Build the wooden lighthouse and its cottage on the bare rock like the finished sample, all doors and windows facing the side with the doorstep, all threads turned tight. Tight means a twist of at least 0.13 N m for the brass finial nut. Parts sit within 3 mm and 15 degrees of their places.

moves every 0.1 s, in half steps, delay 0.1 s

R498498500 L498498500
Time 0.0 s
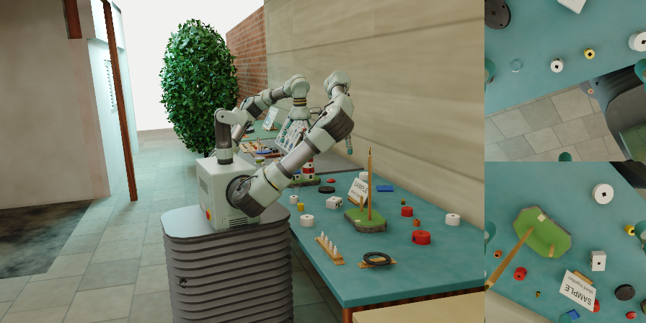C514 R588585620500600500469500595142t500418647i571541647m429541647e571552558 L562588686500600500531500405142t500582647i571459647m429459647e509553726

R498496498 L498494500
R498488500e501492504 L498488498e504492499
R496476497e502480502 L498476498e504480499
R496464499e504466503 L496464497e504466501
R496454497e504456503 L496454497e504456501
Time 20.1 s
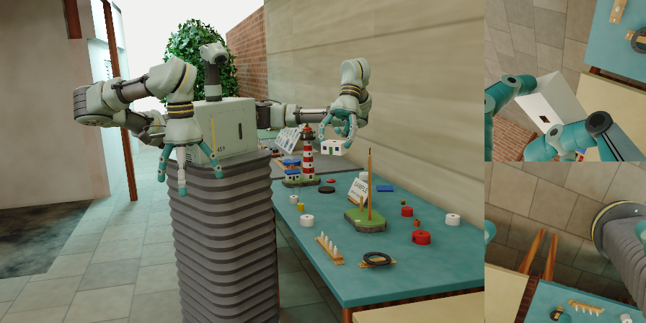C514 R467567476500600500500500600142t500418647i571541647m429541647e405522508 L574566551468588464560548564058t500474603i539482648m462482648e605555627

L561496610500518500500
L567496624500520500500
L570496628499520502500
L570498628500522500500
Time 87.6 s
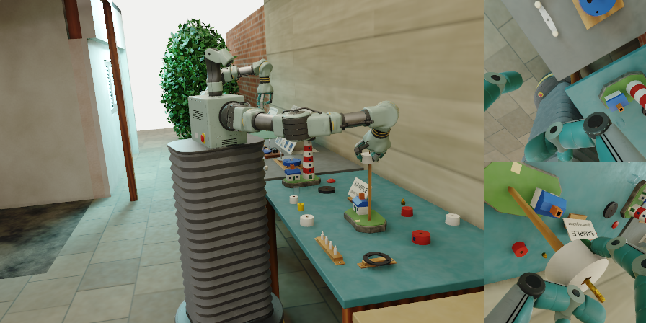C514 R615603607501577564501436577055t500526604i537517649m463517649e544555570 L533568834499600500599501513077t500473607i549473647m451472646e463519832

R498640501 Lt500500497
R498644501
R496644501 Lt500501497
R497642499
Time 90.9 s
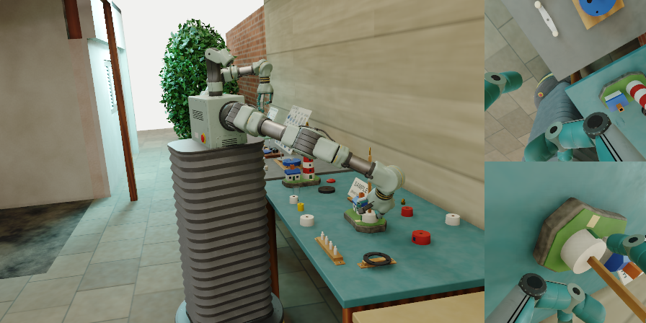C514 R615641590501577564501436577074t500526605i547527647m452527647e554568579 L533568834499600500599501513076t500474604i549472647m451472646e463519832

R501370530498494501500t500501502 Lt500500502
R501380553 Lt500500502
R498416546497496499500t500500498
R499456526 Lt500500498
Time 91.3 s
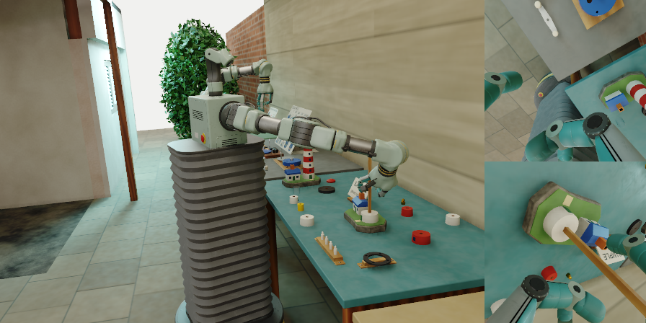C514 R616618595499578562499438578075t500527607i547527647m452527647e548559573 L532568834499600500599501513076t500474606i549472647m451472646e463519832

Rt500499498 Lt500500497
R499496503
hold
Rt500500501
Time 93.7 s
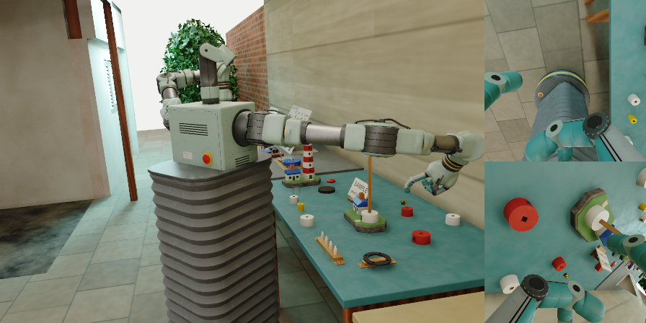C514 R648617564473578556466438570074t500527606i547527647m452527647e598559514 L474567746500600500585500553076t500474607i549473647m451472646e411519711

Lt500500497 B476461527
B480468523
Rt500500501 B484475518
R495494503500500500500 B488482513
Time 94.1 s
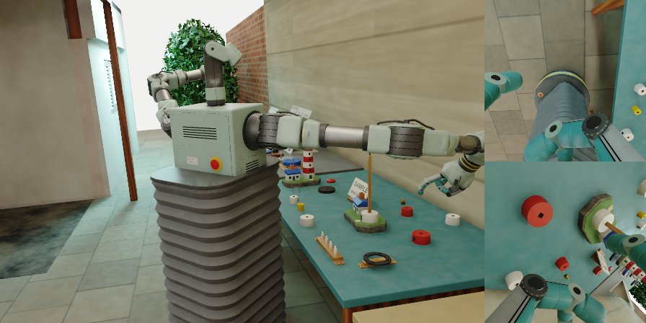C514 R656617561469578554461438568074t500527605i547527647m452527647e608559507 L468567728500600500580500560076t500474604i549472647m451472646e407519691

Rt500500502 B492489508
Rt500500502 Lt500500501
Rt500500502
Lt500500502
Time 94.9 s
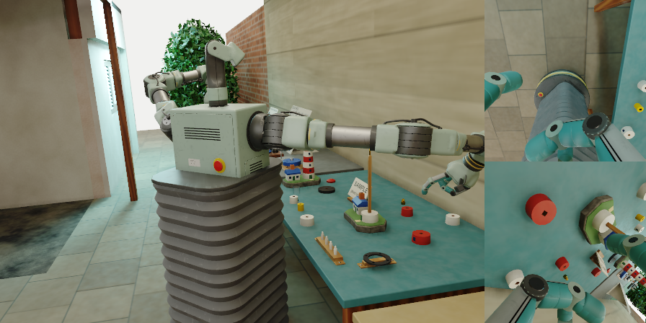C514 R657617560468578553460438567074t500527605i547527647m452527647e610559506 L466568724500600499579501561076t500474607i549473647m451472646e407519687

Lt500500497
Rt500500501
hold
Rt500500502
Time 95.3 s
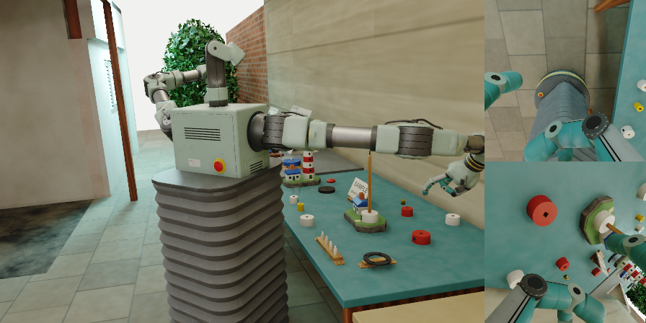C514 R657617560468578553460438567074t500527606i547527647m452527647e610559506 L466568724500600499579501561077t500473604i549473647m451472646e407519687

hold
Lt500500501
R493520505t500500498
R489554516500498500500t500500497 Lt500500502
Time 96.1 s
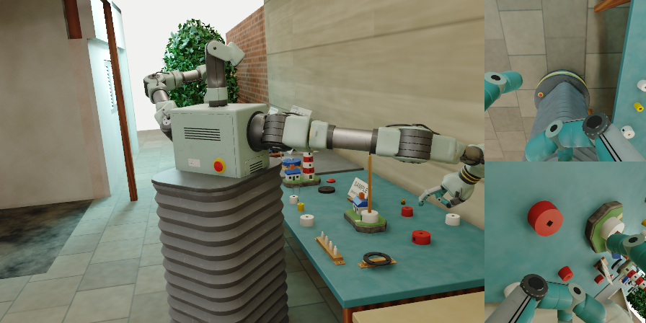C514 R654636566467579552458438566074t500527604i547527647m452527647e612565512 L466568724500600499579501561077t500473607i549473647m451472646e407519687

R481582529t500500502 Lt500500497
R487576518t500500502
R493558507t500500502
R496534501
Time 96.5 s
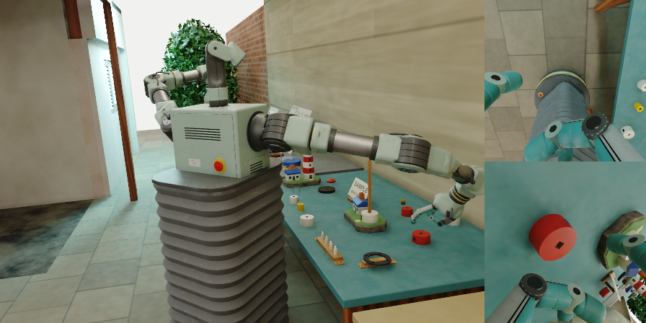C514 R652650570466578552457438565074t500527607i547527647m452527647e613573517 L466568724500600500579501561077t500473604i549473647m451472646e407519687

R498510500
Rt500500498 Lt500500501
hold
Lt500500502
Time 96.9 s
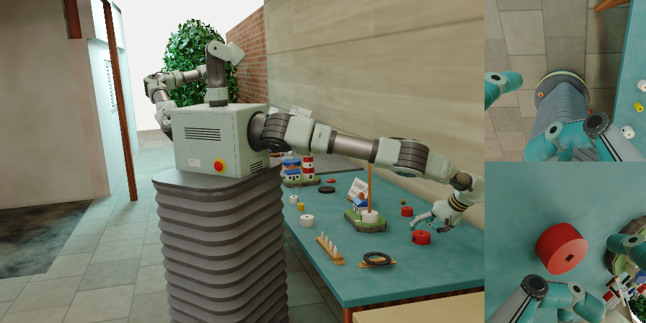C514 R652652570466579552457438566074t500527605i547527647m452527647e613574518 L466568724500600500579501561077t500473605i549473647m451472646e407519687

R496510499 Lt500500502
R496530499498500500500 Lt500500502
R496546499t500500501
R496548497 Lt500500498
R496534499t500500502 Lt500501497
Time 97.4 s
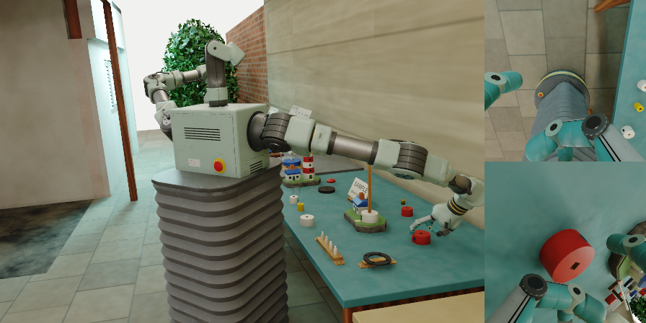C514 R652659570466579551457439566075t500527606i547527647m452527647e613578522 L466568724500600500579501561077t500473606i549473647m451472646e407519687

hold
R498502500
Rt500500498
hold
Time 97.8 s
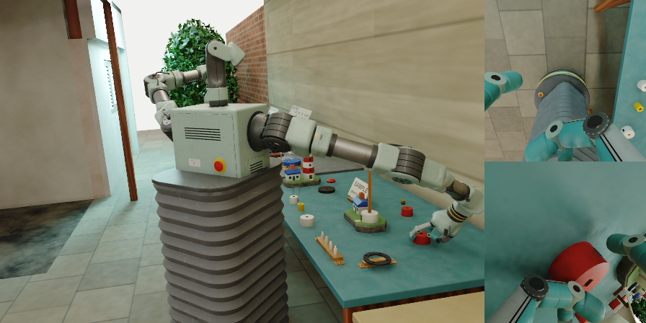C514 R652661570466579551457439566074t500527607i547527647m452527647e613580523 L466568724500600500579501561076t500474604i549473647m451472646e407519687

Ri498499500 Lt500499501
Ri485492500m516491500
Ri486492501m515492500 Lt500499502
Rt500500501i486493501m515492500 Lt500500502
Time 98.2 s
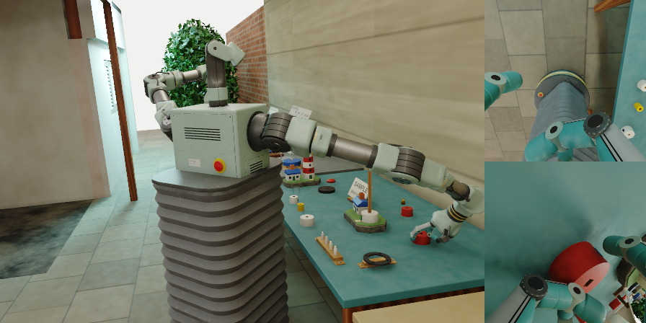C514 R652661570466579551457439566057t500527605i536521647m464521647e613580523 L466568724500600500579501561077t500473606i549473647m451472646e407519687

Ri487493500m513493500 Lt500500501
Rt500500502i486493499m513493499 Lt500501498
R496498497i486493498m514493498 Lt500501497
Rm514495498
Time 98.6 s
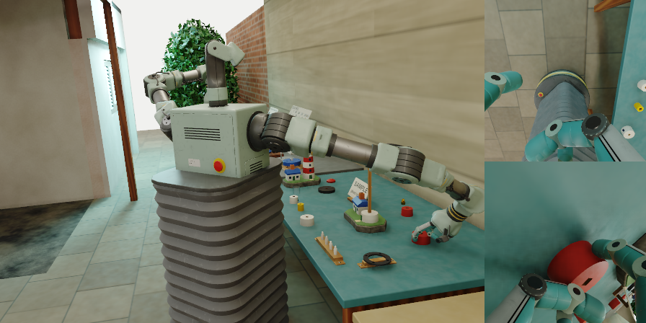C514 R652661571466579552457438566054t500527607i535518649m465518649e613580523 L466568724500600499579501561076t500474603i549472647m451472646e407519687

Ri487496498
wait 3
R498472498 Lt500499501
R496438497
R495392503 Lt500499502
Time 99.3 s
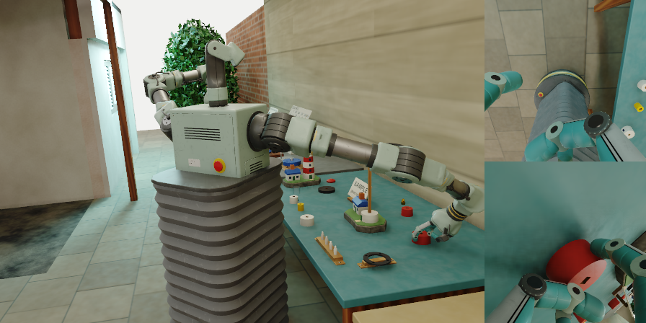C514 R652657570466579551457439566053t500527607i535516649m466516649e613577520 L466568724500600499579501561076t500474604i549472647m451472646e407519687

R488362508500504500500 Lt500500502
R479348517500508500500 Lt500500501
R470346523502510500500 Lt500500498
R464348533502512500500 Lt500500497
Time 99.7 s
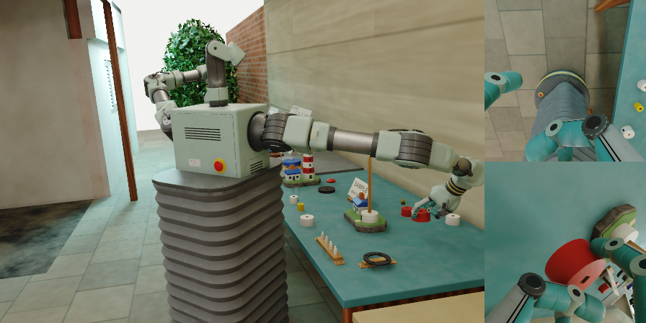C514 R649630573469579553460439568053t500527607i535516649m466516649e611563508 L466568724500600500579501561076t500474605i549472647m451472646e406519687

R462350536502514500500
R457352539500514502500
R454356543500514502500
R450358546500514502500 Lt500500501
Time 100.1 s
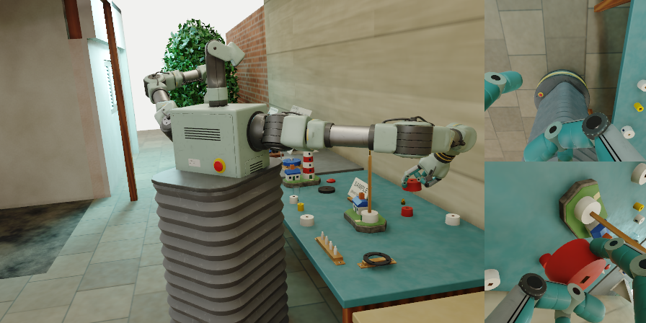C514 R643608580473579555465439571053t500527607i535516649m466516649e607555500 L466568724500600500579501561076t500474603i549473647m451472646e407519687

R445362552500514500500
R440366557502514500500 Lt500500501
R433374564502514500500 Lt500500502
R425388575502516502500
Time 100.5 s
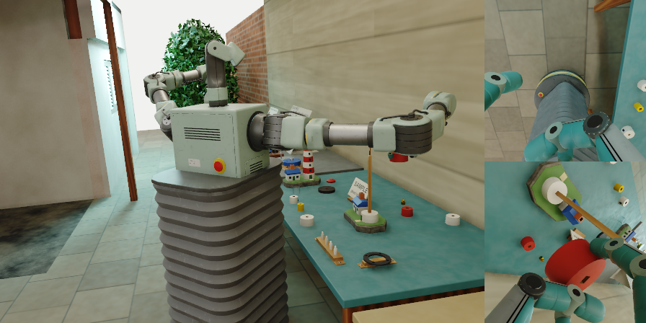C514 R633585590478579557471439574053t500527608i535516649m466516649e607553499 L466568724500600500579501561077t500473604i549473647m451472646e407519687

R417408582500516502500 Lt500500502
R420438580500514502500 Lt500500502
R430468569500510500500e521496542 Lt500500501e504502503
R449508548502506500500 Lt500500498
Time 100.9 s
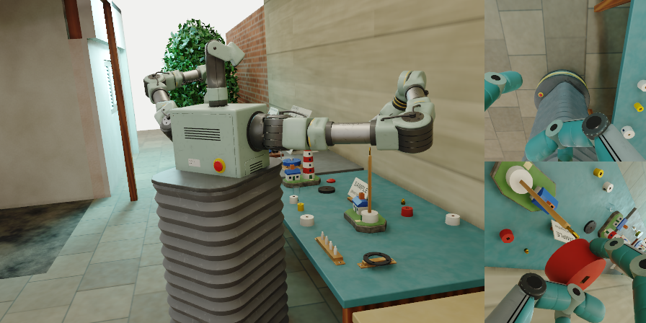C514 R620573603483580558478439576053t500527607i535516649m466516649e610552507 L466568724500600499579501561076t500474607i549473647m451472646e407519687

R467536527502504500500 Lt500500497
R484538510
R494520501
hold
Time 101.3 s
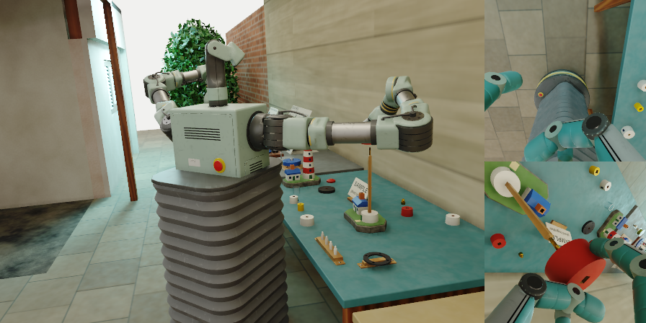C514 R616578607484579559480439576053t500527608i535516649m466516649e611553507 L466568724500600499579501561077t500473604i549473647m451472646e406519687

hold
Lt500500501
hold
Lt500500502
Lt500500502
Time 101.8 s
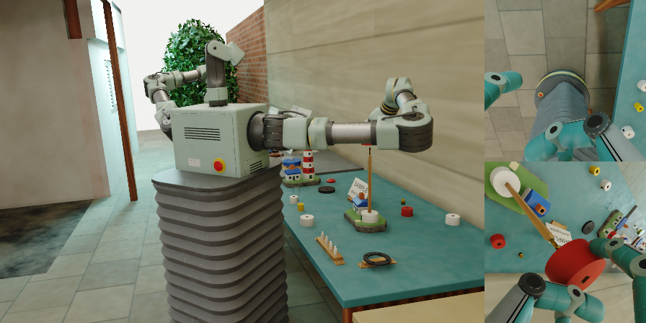C514 R616578607484579559480439576053t500527607i535516649m466516649e611553507 L466568724500600499579501561077t500473606i549473647m451472646e407519687

R499498496 Lt500500502
hold
Lt500500497
hold
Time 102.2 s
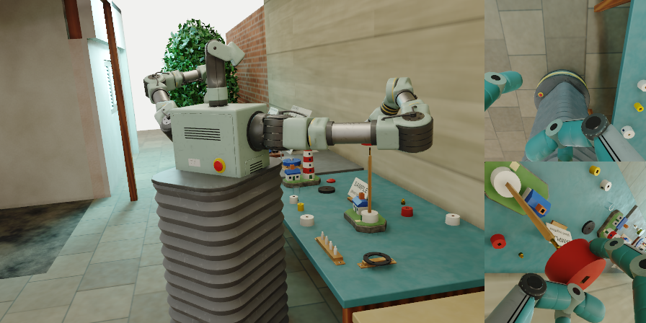C514 R616578607484579559480439576053t500527607i535516649m466516649e610553507 L466568724500600499579501561077t500473607i549472647m451472646e407519687

hold
hold
R500510500502498500500
R500522500504498499500
R500534500 Lt500500501
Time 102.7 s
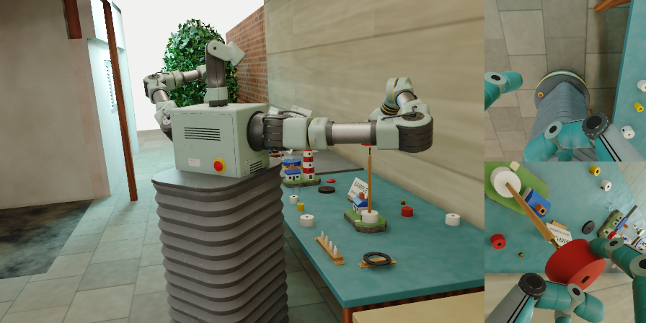C514 R617579607484579559479438576053t500527608i535516649m466516649e610553506 L466568724500600499579501561077t500473604i549472647m451472646e407519687

R498538498
R498542498502500500500 Lt500500502
R498544498 Lt500500502
R498548500 Lt500500502
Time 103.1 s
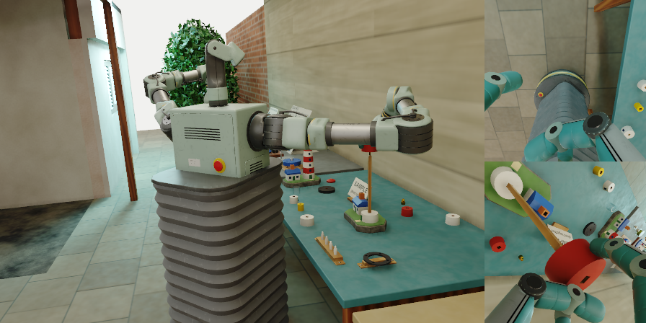C514 R617586607484578561479437575053t500527607i535516649m466516649e609554504 L466568724500600499579501561077t500473605i549472647m451472646e407519687

R496556499
R496578499 Lt500500498
R498602498
R498620498
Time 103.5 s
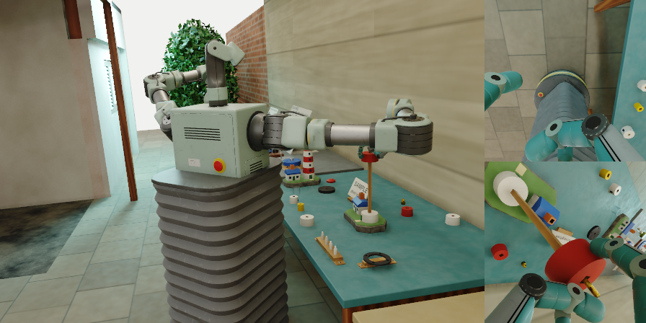C514 R617601607483578561479437575053t500527607i535516649m466516649e609556503 L466568724500600499579501561077t500473605i549473647m451472646e407519687

R498628498
R498632498
R498632498
R498628498 Lt500500501
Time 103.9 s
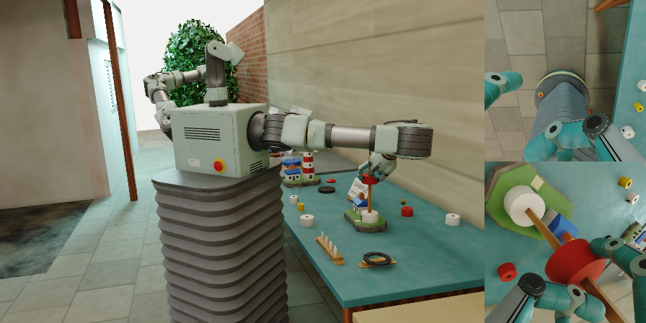C514 R617624607483578561479437575053t500527607i535516649m466516649e609561505 L466568724500600499579501561077t500473604i549473647m451472646e407519687

R498620498
R498600498e511532532 Lt500500502
R498574498e508526526 Lt500500502
R498540498 Lt500500501
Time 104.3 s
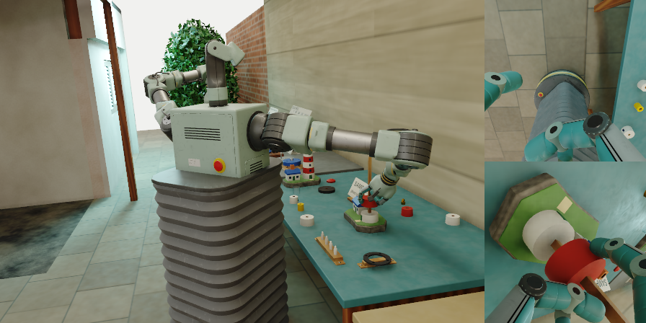C514 R617643607483578561479437575053t500527607i535516649m466516649e611566510 L466568724500600499579501561077t500473607i549472647m451472646e407519687

R498516498 Lt500500498
Lt500501497
hold
hold
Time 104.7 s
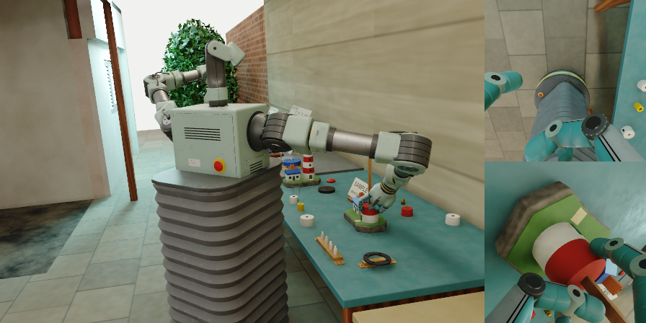C514 R617646607483578561479437575053t500527607i535516649m466516649e611567510 L466568724500600499579501561076t500474604i549473647m451472646e406519687

Ri510506500m490506500
Ri516509500m484509500
Ri517510500m483510500 Lt500499501
Ri510507498m490507498
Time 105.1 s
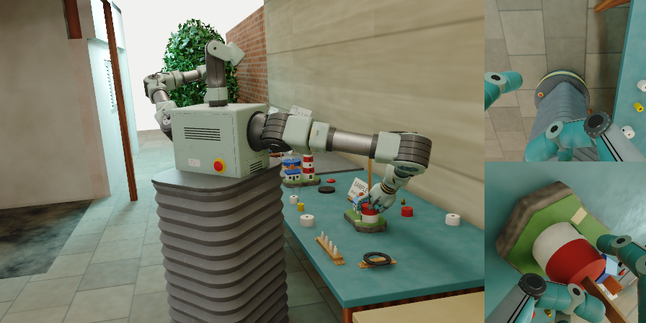C514 R617645607483578561479437575072t500527607i548524649m453523649e611567510 L466568724500600499579501561076t500474604i549472647m451472646e407519687

Ri499502498m501502498 Lt500499501
Ri494500498m505500498 Lt500500502
Rm505499499 Lt500500501
Rt500500498 Lt500501498
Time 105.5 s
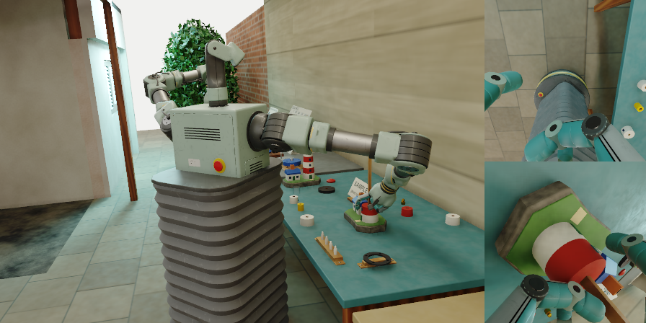C514 R617645607483578561479437575070t500527607i545526647m455525647e611567510 L466568724500600499579501561076t500474605i549473647m451472646e407519687

Rt500499497i498500500
Rt500499497m501500500
Rt500499498 Lt500500499
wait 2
R506476466 Lt500500501
R515452432
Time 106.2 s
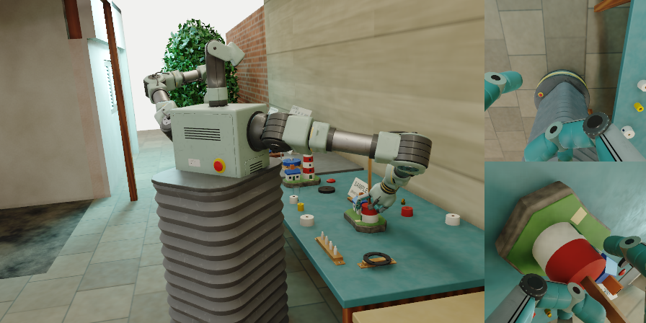C514 R618644605483578561479437575069t500526604i544526647m456525647e611567509 L466568724500600499579501561076t500474604i549472647m451472646e407519687

R525426399t500501501 Lt500500502
R522408390500498500500t500501502
R515384411500494500500 Lt500500502
R501364443500492500500t500500502 Lt500499502
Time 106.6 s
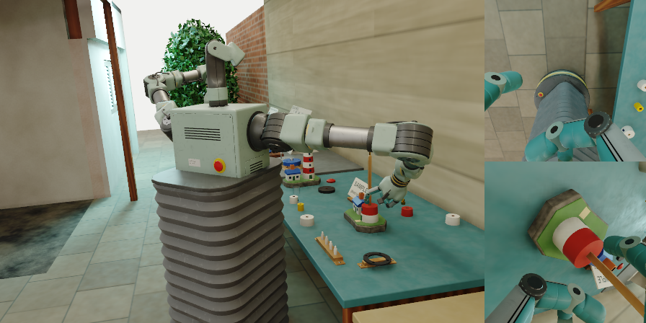C514 R621627587483578560478437574069t500527606i544526647m456525647e604555495 L466568723500600500579500561076t500474606i549472647m451472646e406519687

R489350480502488502500t500500502
R482346501500488502500 Lt500500498
R478344512500486500500 Lt500501497
R473344518500486500500
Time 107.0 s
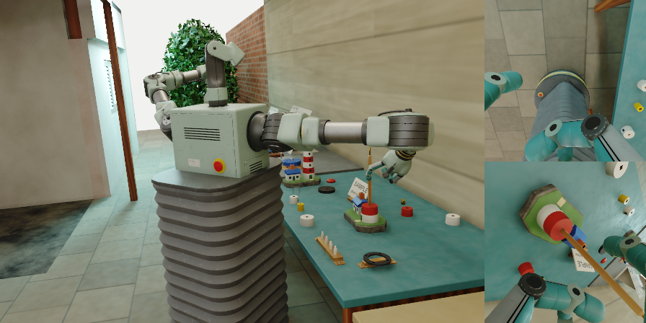C514 R619601587478578559472437573069t500527607i544526647m456525647e600549489 L466568724500600499579501561076t500474604i549473647m451472646e407519687

R464348522500486500500
R450354530502484502500
R434368544502484502500
R416384555502484502500
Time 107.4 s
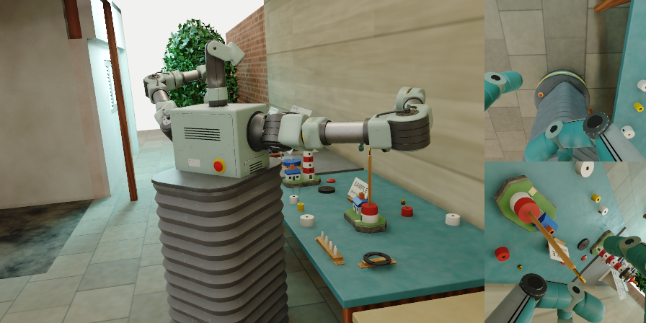C514 R610576593473577557466437570069t500527608i544526647m456525647e603550494 L466568724500600500579501561076t500474604i549473647m451472646e407519687

R397414570500484500500e554526592 Lt500500501
R384442578500484500500e554520602 Le504498501
R376478585500484500500e551516608 Lt500499502
R374506584500484502500
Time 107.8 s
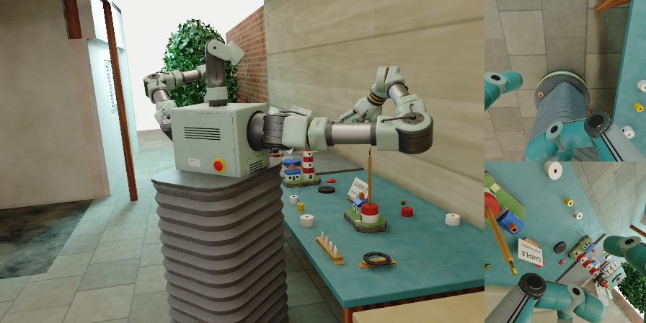C514 R590567607468578554460437566070t500527607i544526647m456525647e612554510 L466568724500600500579501561076t500474606i549473647m451472646e407519687

R381542580502484502500
R393572571502484502500 Lt500500498
R414604557502482500500 Lt500501497
R432624543502484500500
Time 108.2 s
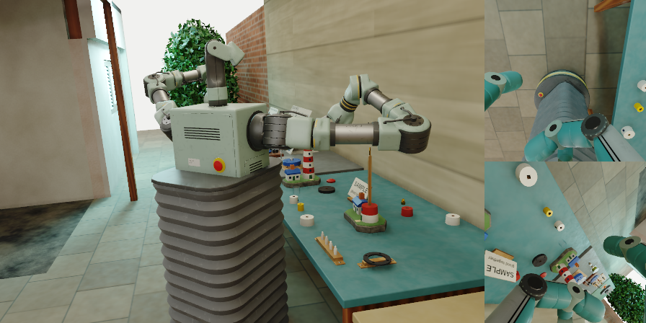C514 R573578618463578551454437563069t500527608i544526647m456525647e617560527 L466568724500600499579501561077t500473604i549473647m451472646e407519687

R453640529502484500500
R466648519502486502500
R475652514502486500500
R480652511500488500500 Lt500500501
